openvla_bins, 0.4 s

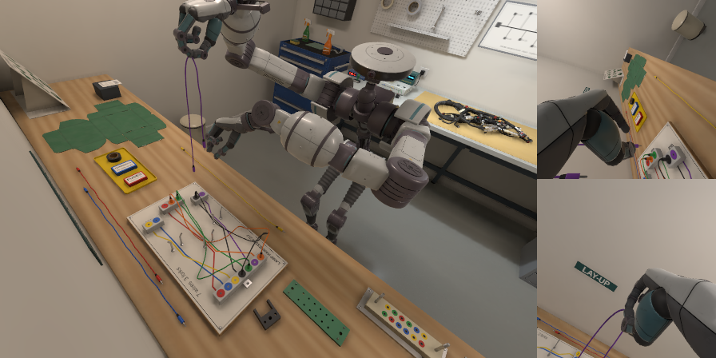R -202 -316 630, -39 85 36, -57 9 -82, 0, tips 25 57 133, 28 72 135, 9 56 79. L -202 -104 893, -57 79 23, 70 61 -36, 10, tips 21 -36 153, 23 -79 155, 8 -54 93. Base. Camera 777, 11 -73 -67

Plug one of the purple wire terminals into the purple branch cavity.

128 128 128 128 128 128 0 128 128 128 128 128 128 128 128 128 128 128 128 128 128 128 22 128 128 128 128 128 128 128 128 128 128 128 128
